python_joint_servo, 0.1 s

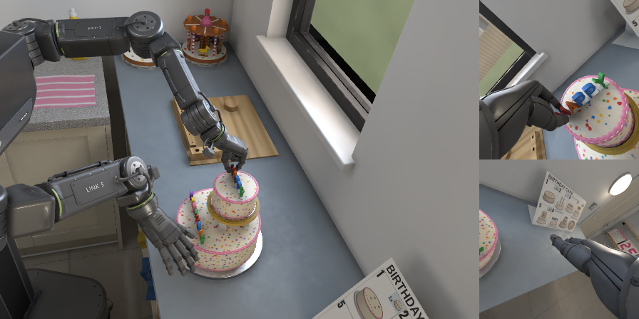R joints 111 39 -122 112 60 -73 105, 546 -180 1130, 0 0 -100, 90 -43 0, 26, tips 58 74 72, 27 109 92, 5 116 97, -17 109 93, -38 93 80. L joints 100 21 -113 79 63 -69 91, 652 113 1128, 1 2 -100, -92 -40 -2, 1, tips 13 -30 104, 13 -49 106, 5 -37 56, -8 -35 50, -18 -34 45. Torso joints 881. Base. Camera 678 -719 1909, -1 75 -67, 98 12 12
right.servo_j([1.931, 0.685, -2.124, 1.948, 1.043, -1.277, 1.833])
right.gripper.move(0.026)
right.move_thumb(0.058, 0.074, 0.072)
right.move_index(0.027, 0.109, 0.092)
right.move_middle(0.005, 0.116, 0.097)
right.move_ring(-0.017, 0.109, 0.093)
right.move_little(-0.038, 0.093, 0.080)
left.servo_j([1.753, 0.360, -1.980, 1.375, 1.108, -1.212, 1.584])
left.gripper.move(0.001)
left.move_thumb(0.013, -0.030, 0.104)
left.move_index(0.013, -0.049, 0.106)
left.move_middle(0.005, -0.037, 0.056)
left.move_ring(-0.008, -0.035, 0.050)
left.move_little(-0.018, -0.034, 0.045)
torso.move(0.881)
base.move(0.000, 0.000, 0.000)

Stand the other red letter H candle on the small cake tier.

right.move_middle(0.004, 0.116, 0.098)
right.move_little(-0.038, 0.092, 0.080)
left.servo_j([1.753, 0.361, -1.981, 1.377, 1.107, -1.212, 1.586])
left.gripper.move(0.004)
left.move_thumb(0.013, -0.027, 0.104)
left.move_index(0.012, -0.052, 0.106)
